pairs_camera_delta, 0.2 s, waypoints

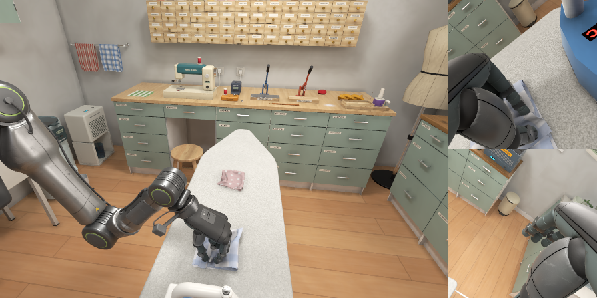R 52 -186 135, -1 88 48, 99 8 -11, 114, tips 18 -13 147, 25 124 148, 5 125 149, -15 125 145, -33 123 122. L -32 301 633, -2 87 48, -99 -10 13, 7, tips 18 -36 149, 19 -68 150, 7 -52 83, -12 -49 72, -26 -47 66. Camera 1469, 1 -88 -48

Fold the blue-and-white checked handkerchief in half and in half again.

R: position x=+0 y=-1 z=+0 rotation rx=+0.1 ry=+0.0 rz=-0.1 | L: position x=-7 y=+2 z=+4 rotation rx=-0.3 ry=-0.1 rz=-0.4 grip=+34 thumb thumb_x=+1 thumb_y=+17 thumb_z=-2 index index_x=-1 index_y=-33 index_z=-4 middle middle_x=+0 middle_y=+0 middle_z=+5 ring ring_x=+0 ring_y=+1 ring_z=+3 little little_x=+0 little_y=+0 little_z=+3
